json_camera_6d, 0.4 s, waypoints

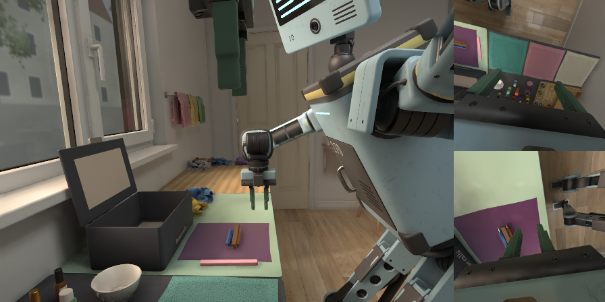R 108 180 894, 5 99 14, 99 -3 -13, 31. L 9 -79 312, 5 99 14, -13 14 -98, 110. Base. Camera 389, -5 -99 -14
{"right": {"position": [0.108, 0.180, 0.894], "rotation": [0.125, -0.140, 0.982, 0.991, -0.031, -0.130], "gripper": 0.031}, "left": {"position": [0.009, -0.079, 0.312], "rotation": [0.991, -0.035, -0.131, -0.125, 0.144, -0.982], "gripper": 0.110}, "base": [0.000, 0.000, 0.000]}

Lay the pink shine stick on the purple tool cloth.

{"right": {"position": [0.117, 0.179, 0.898], "rotation": [0.119, -0.149, 0.982, 0.992, -0.033, -0.125], "gripper": 0.031}, "left": {"position": [0.009, -0.079, 0.312], "rotation": [0.991, -0.035, -0.131, -0.125, 0.143, -0.982], "gripper": 0.110}, "base": [0.000, 0.000, 0.000]}
